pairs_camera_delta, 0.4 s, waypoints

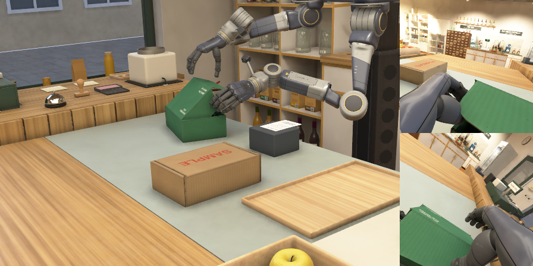R 16 -222 1887, -16 96 23, -95 -8 -30, 81, tips 15 -1 124, 21 95 125, 4 95 126, -12 95 122, -27 92 108. L 53 -102 1790, -78 58 24, 31 4 95, 0, tips 20 -42 122, 21 -59 125, 5 -54 123, -12 -55 120, -28 -56 109. Base. Camera 1338, -5 -96 -28

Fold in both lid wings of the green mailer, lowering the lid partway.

R: position x=+0 y=+3 z=+1 rotation rx=+0.3 ry=+0.5 rz=-1.8 grip=-3 thumb thumb_x=+0 thumb_y=+3 thumb_z=+0 index index_x=+0 index_y=-2 index_z=+0 middle middle_x=+0 middle_y=+0 middle_z=+0 ring ring_x=+0 ring_y=-2 ring_z=+0 little little_x=+0 little_y=+3 little_z=-1 | L: position x=+0 y=+0 z=+0 rotation rx=+0.0 ry=+0.0 rz=-0.1 thumb thumb_x=-5 thumb_y=-6 thumb_z=-3 index index_x=+0 index_y=+6 index_z=-2 middle middle_x=+0 middle_y=+0 middle_z=+0 ring ring_x=+0 ring_y=-1 ring_z=+0 little little_x=+0 little_y=+0 little_z=+0 | base forward=+0 left=+0 turn_left=+0.0
